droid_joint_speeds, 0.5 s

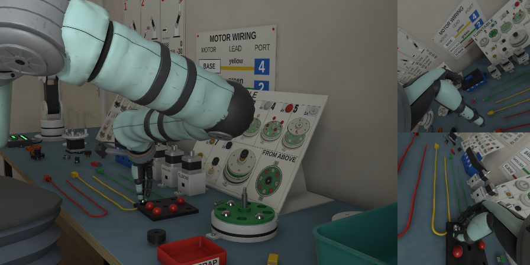R joints 68 34 -79 103 52 -71 84, 467 13 33, 0 0 -100, 85 52 0, 21, tips 13 23 105, 20 56 106, 6 57 105. L joints 79 90 -43 118 113 -98 81, 479 293 364, -1 0 -100, -100 0 1, 81, tips 13 10 103, 18 -89 104, 3 -90 105. Torso joints 241. Base. Camera -202 -724 339, 76 64 -16, 64 -76 0

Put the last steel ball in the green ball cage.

[-0.03, -0.02, -0.01, -0.04, -0.05, 0.03, -0.01, 0.86, 0.000, 0.006, -0.001, -0.002, -0.010, -0.001, 0.000, -0.009, -0.002, 0.00, 0.00, 0.00, 0.00, 0.00, 0.00, 0.00, 0.00, 0.000, 0.000, 0.000, 0.000, 0.000, 0.000, 0.000, 0.000, 0.000, 0.000, 0.000, 0.000, 0.000]
